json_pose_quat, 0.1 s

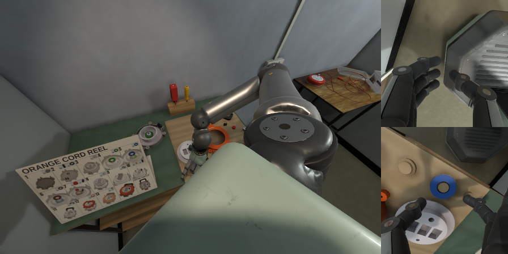R 280 -291 853, 0 3 -100, -15 99 3, 61, tips 0 -40 145, 23 101 131, 0 39 146, -23 103 129. L 121 283 435, 1 -1 -100, 1 -100 1, 13, tips 0 17 145, 23 -15 147, 0 -15 147, -23 -15 147. Base. Head -46 52. Camera 105 -55 1538, 43 -44 -79, -72 -70 0
{"right": {"position": [0.280, -0.291, 0.853], "rotation": [0.000, 0.077, -0.997, -0.016], "gripper": 0.061, "thumb": [0.000, -0.040, 0.145], "index": [0.023, 0.101, 0.131], "middle": [0.000, 0.039, 0.146], "ring": [-0.023, 0.103, 0.129]}, "left": {"position": [0.121, 0.283, 0.435], "rotation": [0.004, 1.000, 0.004, 0.003], "gripper": 0.013, "thumb": [0.000, 0.017, 0.145], "index": [0.023, -0.015, 0.147], "middle": [0.000, -0.015, 0.147], "ring": [-0.023, -0.015, 0.147]}, "base": [0.000, 0.000, 0.000], "head": [-0.798, 0.902]}

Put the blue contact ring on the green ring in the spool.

{"right": {"position": [0.268, -0.293, 0.843], "rotation": [0.000, 0.044, -0.999, -0.017], "gripper": 0.062, "index": [0.023, 0.103, 0.128], "middle": [0.000, 0.039, 0.147]}, "left": {"gripper": 0.014}}
